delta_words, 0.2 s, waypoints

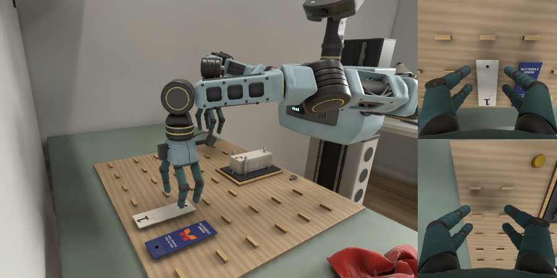R 9 256 915, 0 100 0, 54 0 -84, 56, tips 19 -36 131, 19 36 131, -19 36 131, -19 -35 131. L -55 298 513, 2 100 0, 54 -1 -84, 55, tips 19 36 131, 19 -36 131, -19 -35 131, -19 36 131. Base. Camera 357, 1 31 95, 100 -3 0

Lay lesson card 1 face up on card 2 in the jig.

R open 1t500500500i500500500m500500500r500500500 L down 6 open 1t500500500i500500500m500500500r500501500 B500500500
